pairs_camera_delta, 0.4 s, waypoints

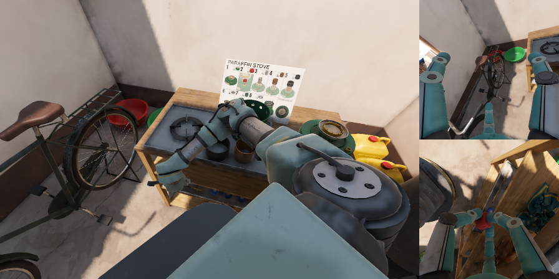R -148 213 757, -6 46 89, 33 -83 45, 17, tips 0 -22 146, 3 2 145, -20 13 146. L -522 18 145, -23 -46 86, 96 -23 14, 142, tips 0 82 147, 71 -41 147, -71 -41 147. Base. Head -38 49. Camera 1516, 0 -66 -75

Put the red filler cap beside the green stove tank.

R: position x=-1 y=-103 z=-37 rotation rx=+3.1 ry=-6.9 rz=+1.1 grip=-15 thumb thumb_x=+0 thumb_y=+14 thumb_z=-7 index index_x=-9 index_y=-6 index_z=-6 middle middle_x=+17 middle_y=-14 middle_z=-10 | L: position x=+0 y=+0 z=+0 rotation rx=+0.0 ry=-0.1 rz=+0.1 | base forward=+0 left=+0 turn_left=+0.0 | head pan=+0.1 tilt=+0.0
